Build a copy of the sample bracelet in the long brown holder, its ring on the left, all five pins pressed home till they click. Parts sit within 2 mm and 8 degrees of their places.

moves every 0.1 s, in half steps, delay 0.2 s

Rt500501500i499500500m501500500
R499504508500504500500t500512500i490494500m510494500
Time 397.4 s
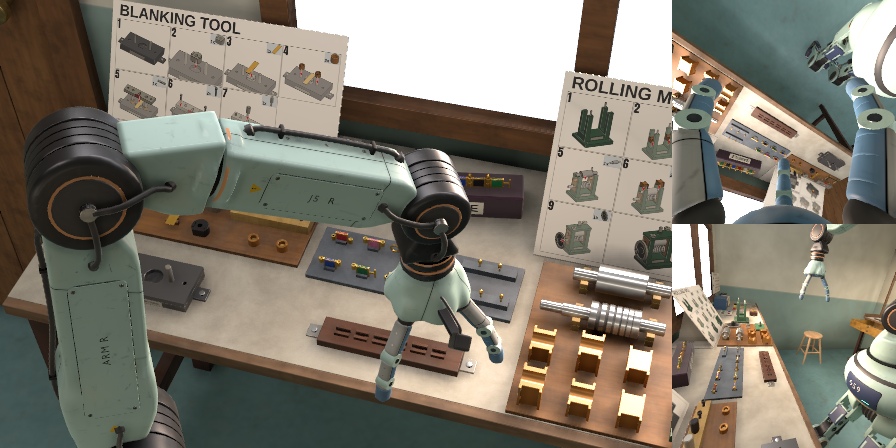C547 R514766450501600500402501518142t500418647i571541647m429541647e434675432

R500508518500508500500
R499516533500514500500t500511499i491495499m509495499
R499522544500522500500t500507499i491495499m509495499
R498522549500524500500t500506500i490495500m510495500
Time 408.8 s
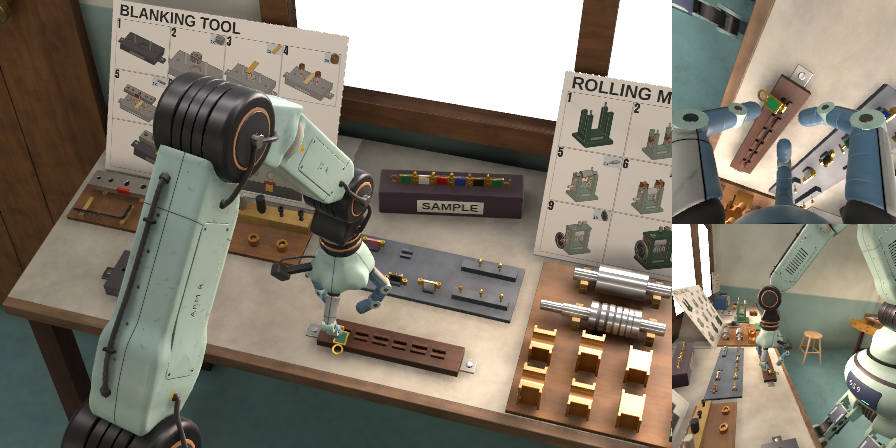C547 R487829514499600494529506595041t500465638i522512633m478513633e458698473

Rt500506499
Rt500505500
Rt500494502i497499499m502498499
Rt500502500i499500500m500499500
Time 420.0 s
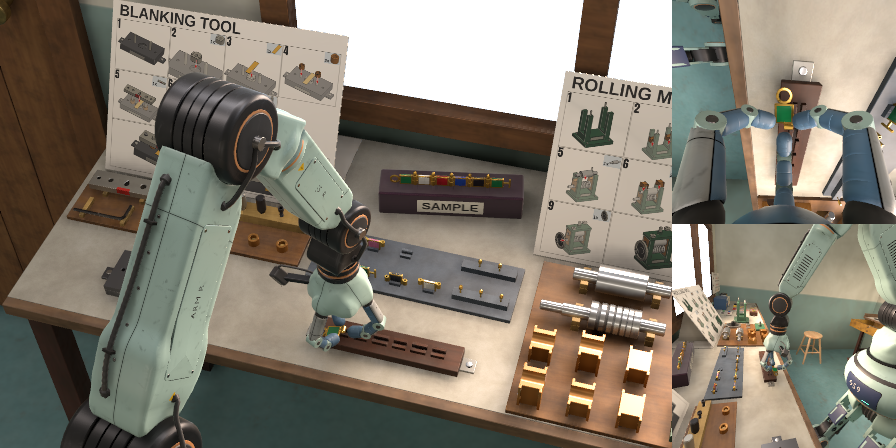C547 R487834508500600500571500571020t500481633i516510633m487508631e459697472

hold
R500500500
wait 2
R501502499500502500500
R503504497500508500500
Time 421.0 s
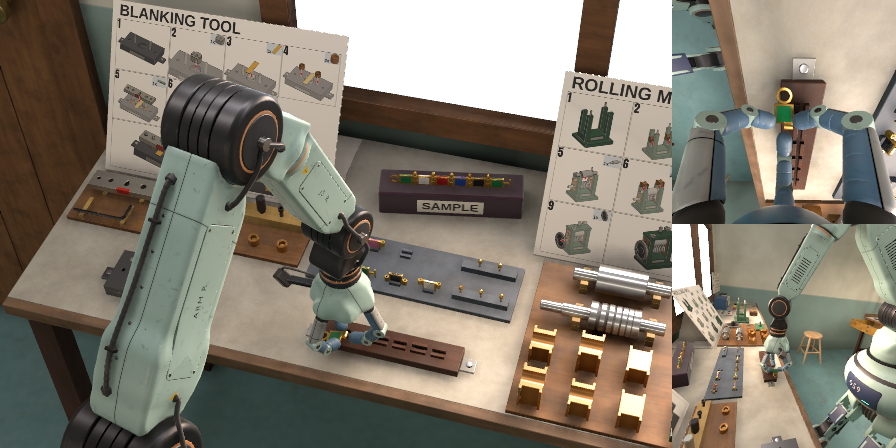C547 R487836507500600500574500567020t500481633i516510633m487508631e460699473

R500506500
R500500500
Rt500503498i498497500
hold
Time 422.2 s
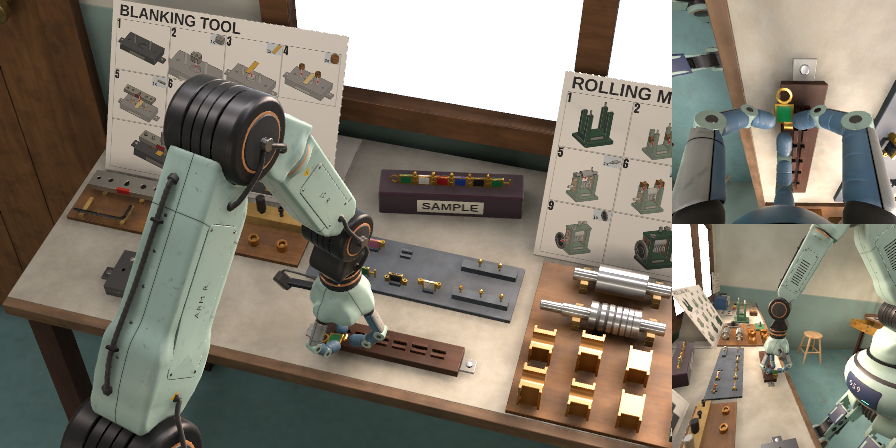C547 R487837507500600500574500567020t500481633i516510633m487508631e460699474

Rt500497500i502501500m498501500
hold
Rt500499500m497501500
Rt500497500i503502500m495503500
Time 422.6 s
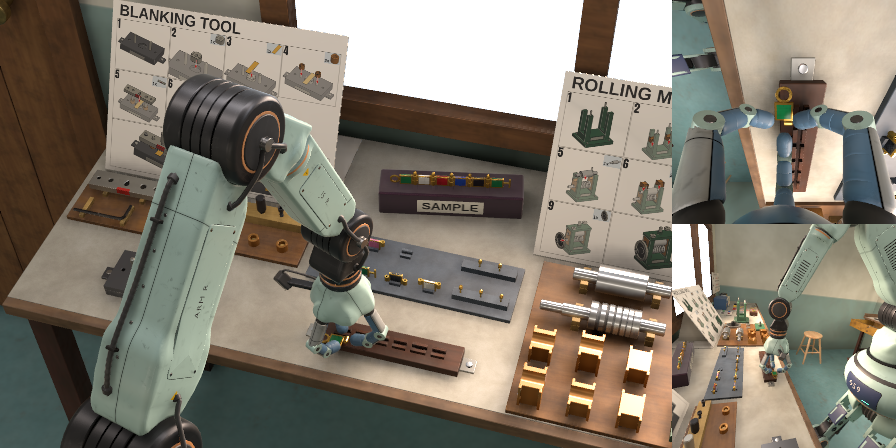C547 R487837508500600500574499567023t500478633i517510633m486509631e460699474

R500500503t500498500
hold
Rm498501501
R500498500
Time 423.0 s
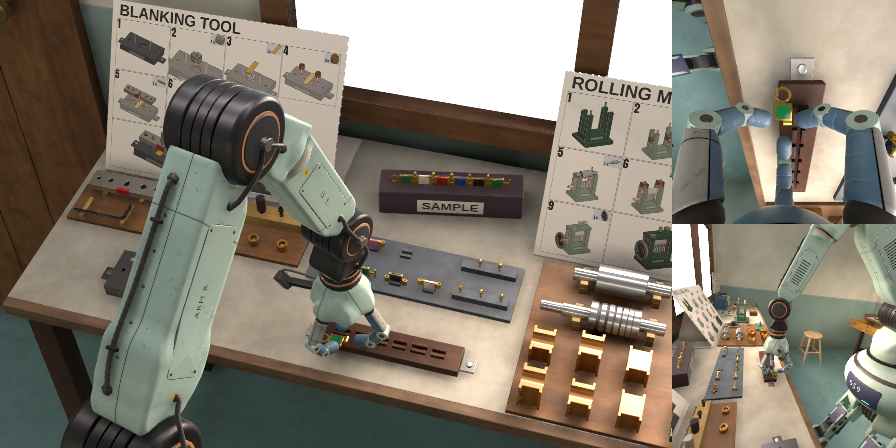C547 R487837508500600500574499567030t500476633i520512633m482511631e460699474

R500492500
R500484500
R500474497
R500470497m499500501
R499474499
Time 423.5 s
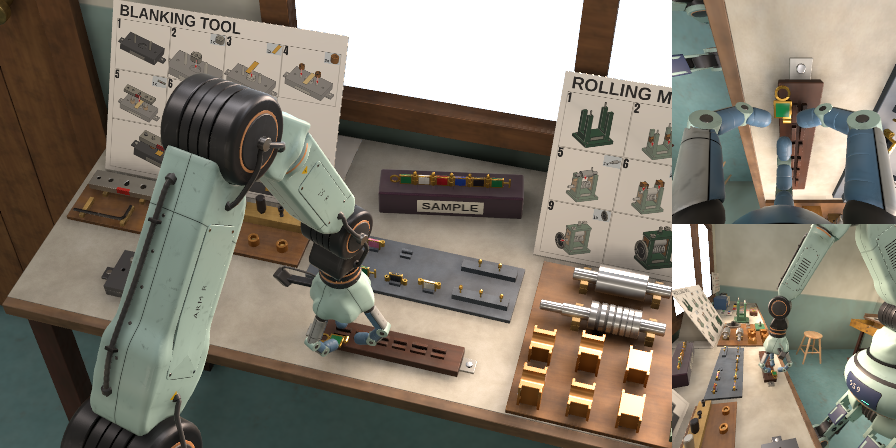C547 R487835508500600500574499567031t500476633i520512633m480512632e459697472

R499484499
hold
R500498500
hold
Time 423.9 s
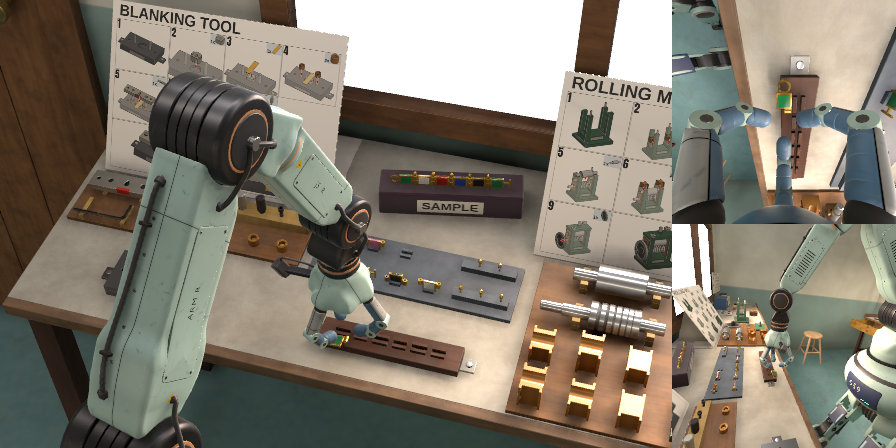C547 R487830507501600501574499567032t500476633i520512633m480512633e458695469

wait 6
Ri501500500m499501500
Rt500492507i507504507m493504507
Rt500477514i523513515m477514515
Rt500455515i539522515m461523515
Rt500453507i539522508m462522508
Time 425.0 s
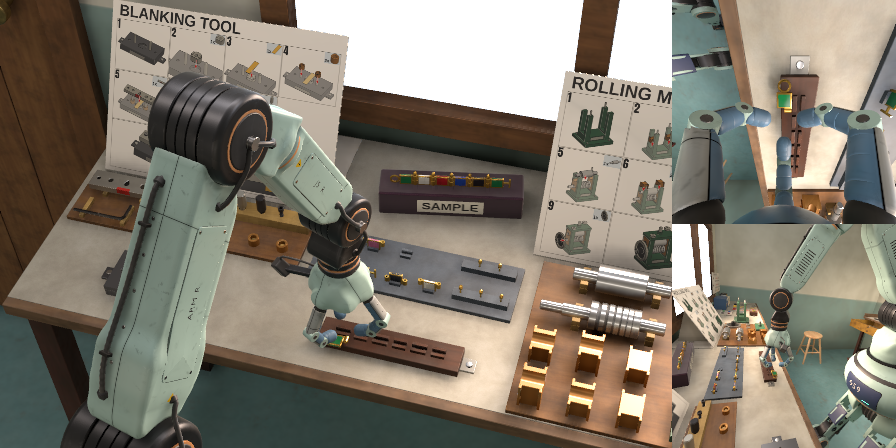C547 R487830507500600500574499567040t500472637i524514637m476514637e458695469

Rt500466500i530517499m470517499
Rt500483497m484509497
hold
hold
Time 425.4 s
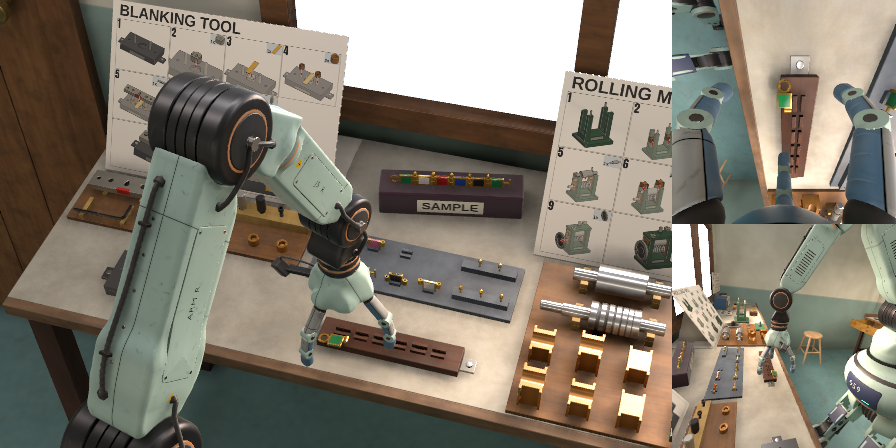C547 R487830507500600500574499567132t500424648i564537649m437537649e458695469

hold
Rt500507500i494496500m506496500
Rt500513500i489494500m510494500
Rt500512500i490494500m510494500
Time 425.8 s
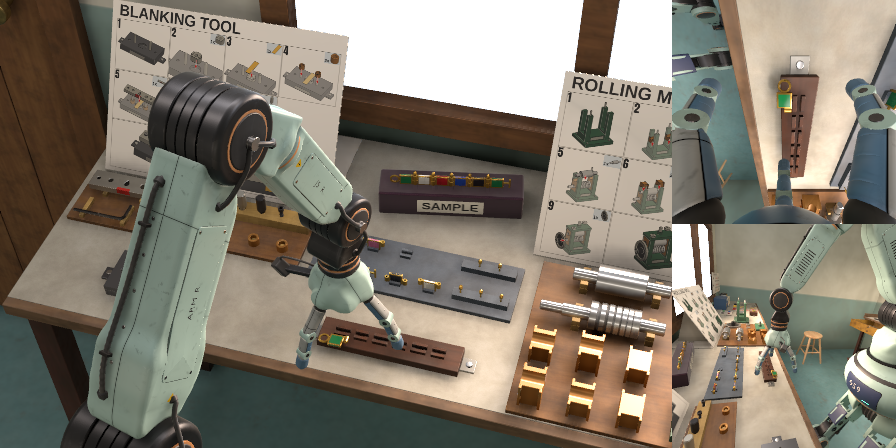C547 R487830507500600500574499567142t500418647i570540647m429541647e458695469

Rt500509500i490495500m509495500
Rt500506500i490494500m510495500
Rt500505500i490494500m510495500
Rt500505500i490494500m509495500
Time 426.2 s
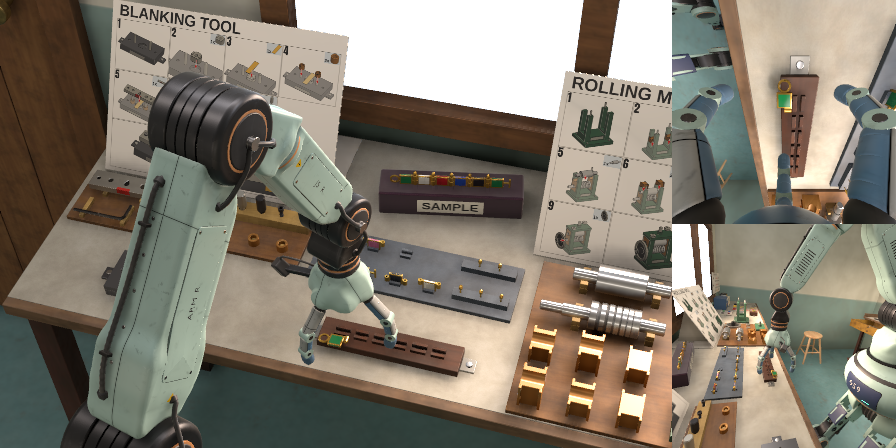C547 R487830507500600500574499567118t500433647i557533647m442534647e458695469

Rt500506500i496498500m509494500
Rt500507500i496498500m503498500
Rt500508500i496498500m504498500
Ri500500499m500500499
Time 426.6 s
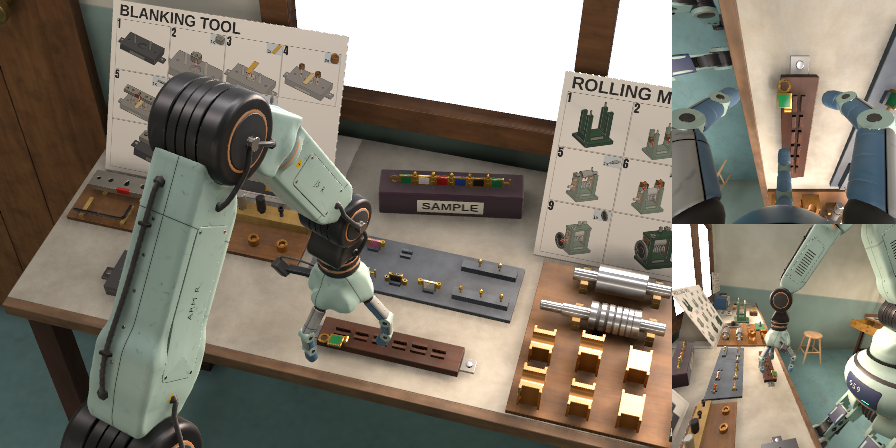C547 R487830507500600500574499567099t500438647i548527647m451528647e458695469

Rt500501500i495497500m506496500
Rt500502500i499499500m502499500
Rt500503499
Rt500504500
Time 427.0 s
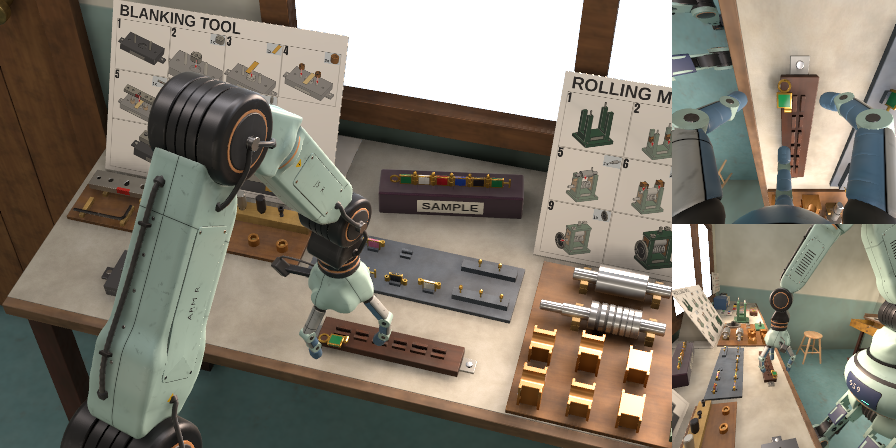C547 R487830507500600500574499567090t500446647i546526646m455526646e458695469

Rt500502500i496498500m504498500
Rt500501500i500501500m499500500
Ri501501500
Ri502501500m498501500
hold
R500500500500498500500
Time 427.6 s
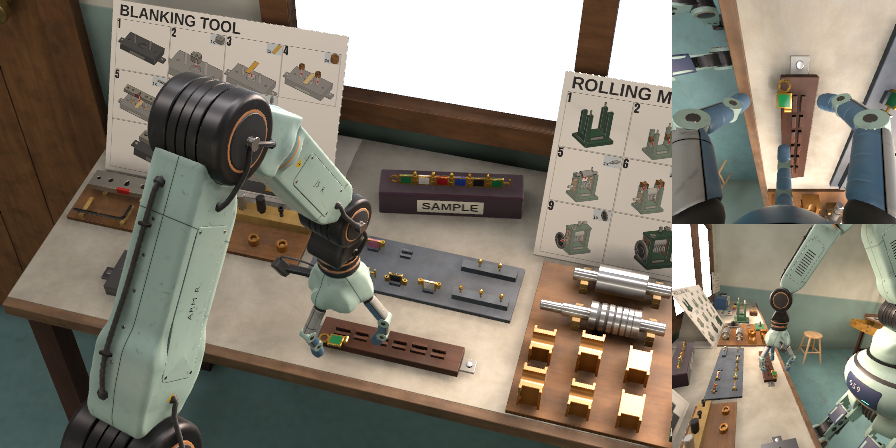C547 R487830507500600500574499567085t500449647i544526647m456525647e458695469

R500500506500496500500
R498498510500490500500
R498498513500480500500
R498498513501470501500
R498500513501466501500
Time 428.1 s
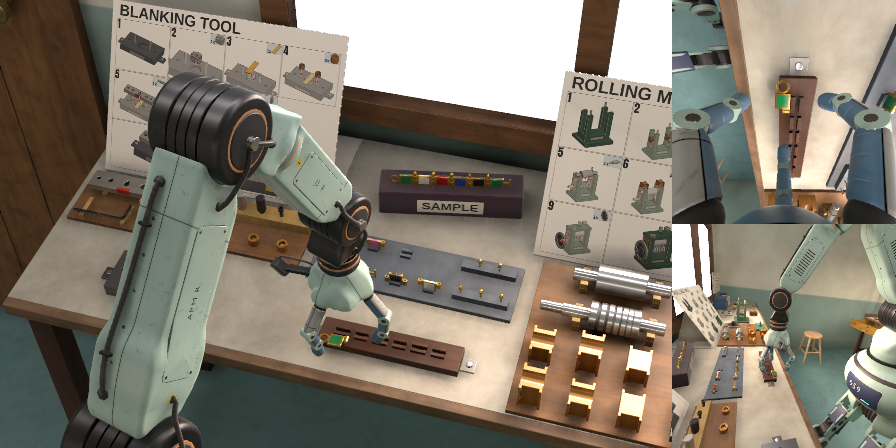C547 R487830509500600500570500571085t500449647i544525647m456525647e457695470

R498500515500466500500
R498500515500466500500
R498500515500466500500
R498502513500468500500
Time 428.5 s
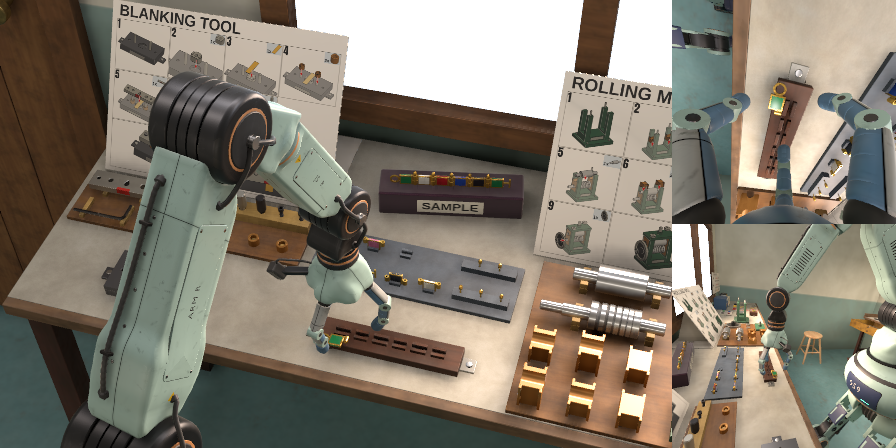C547 R487829512500600501550500586085t500449647i544525647m456525647e457696471

R498506513500474500500
R498510510500486500500
R500514506
hold
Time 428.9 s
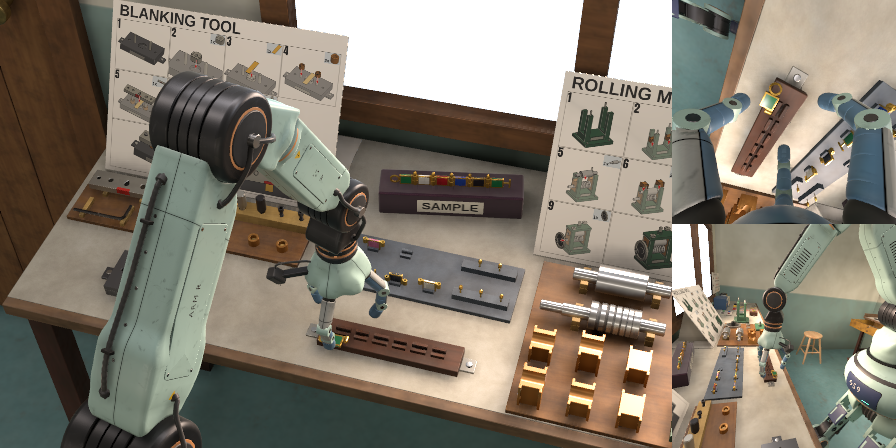C547 R486830515500600500531500595085t500449647i544525647m456525647e457698473

hold
hold
hold
hold
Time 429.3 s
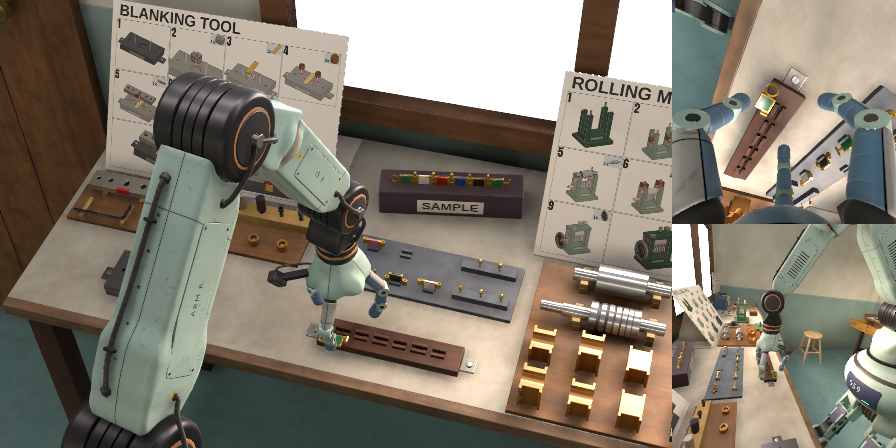C547 R486832515500600500530500595085t500449647i544525647m456525647e458698474

R499512499
R497524500
R497526500
R500522500
R501514501
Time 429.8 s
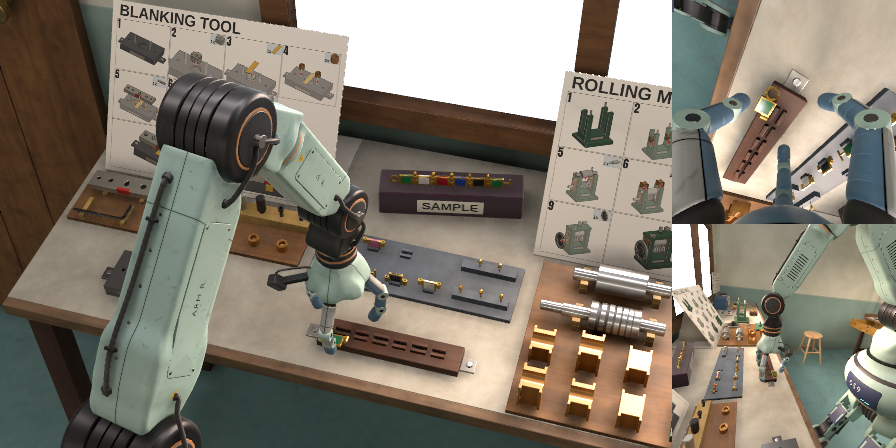C547 R486834515500600500530500595085t500449647i544525647m456525647e459700475

R504506507
R502502509
R501500507
R501500507
